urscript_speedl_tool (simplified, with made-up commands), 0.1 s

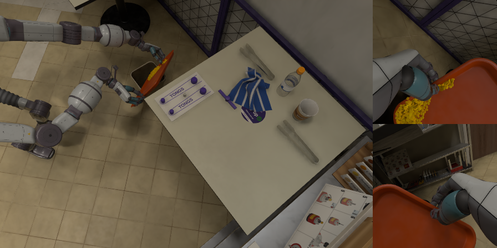R -230 1359 662, 77 61 18, 24 -2 -97, 0, tips 21 54 152, 32 74 153, 9 73 153. L -131 1517 1019, 49 18 -85, -64 -58 -50, 0, tips 22 -56 151, 33 -75 154, 8 -74 153. Base. Camera 1884, 3 94 33, 100 -3 0

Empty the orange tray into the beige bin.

right: speedl(in_tool([0.034, -0.024, -0.016, -0.01, 0.15, -0.21]), a=5)
right: rq_move(255)
right: set_thumb([0.000, 0.000, 0.000])
right: set_index([0.000, 0.000, 0.000])
right: set_middle([0.000, 0.000, 0.000])
left: speedl(in_tool([-0.002, 0.001, -0.032, 0.03, 0.21, 0.02]), a=5)
left: rq_move(255)
left: set_thumb([0.000, 0.000, 0.000])
left: set_index([0.000, 0.000, 0.000])
left: set_middle([0.000, 0.000, 0.000])
set_base([0.000, 0.000, 0.00])
